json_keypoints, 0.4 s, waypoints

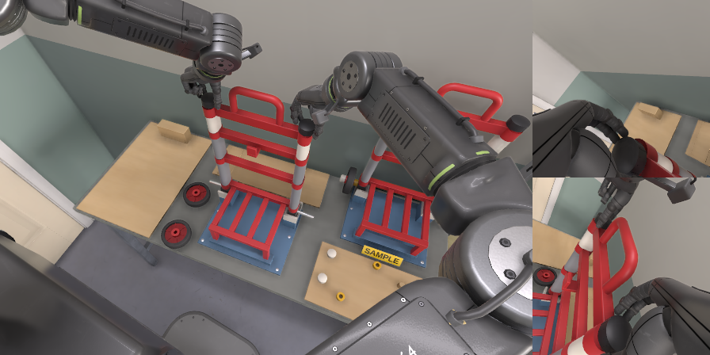R 580 -97 456, 0 0 -100, 47 88 0, 45, tips 12 11 105, 20 68 106, 5 68 105, -8 34 55, -18 33 50. L 555 134 456, 0 0 -100, -32 -95 0, 44, tips 13 -11 105, 20 -67 105, 6 -68 106, -8 -34 56, -18 -33 50. Base. Camera 162 -223 890, 50 27 -83, 47 -88 0
{"right": {"points": [579.8, -97.0, 575.5, 564.5, -125.8, 455.6, 595.2, -68.9, 455.5], "thumb": [12.3, 10.6, 104.5], "index": [20.0, 67.9, 105.6], "middle": [5.3, 67.9, 105.4], "ring": [-8.0, 33.8, 55.4], "little": [-17.9, 33.0, 50.1]}, "left": {"points": [555.1, 133.8, 576.3, 544.8, 103.4, 456.3, 565.1, 164.6, 456.4], "thumb": [12.8, -10.6, 104.6], "index": [20.2, -67.3, 105.2], "middle": [5.6, -68.0, 105.7], "ring": [-8.2, -34.1, 55.8], "little": [-18.1, -32.6, 50.3]}, "base": [0.0, 0.0, 0.000]}

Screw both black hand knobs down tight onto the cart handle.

{"right": {"points": [581.4, -97.4, 575.5, 565.1, -118.6, 455.6, 597.1, -76.4, 455.5], "thumb": [12.4, 16.9, 104.5], "index": [20.0, 61.0, 105.6], "middle": [5.3, 61.3, 105.4], "ring": [-8.1, 34.2, 54.4], "little": [-17.8, 33.1, 50.2]}, "left": {"points": [556.2, 133.0, 575.6, 544.0, 109.4, 455.7, 567.8, 156.1, 455.5], "thumb": [12.9, -16.9, 104.6], "index": [20.2, -60.9, 105.3], "middle": [5.6, -60.4, 105.7], "little": [-17.6, -32.4, 49.8]}, "base": [0.3, 0.2, 0.000]}
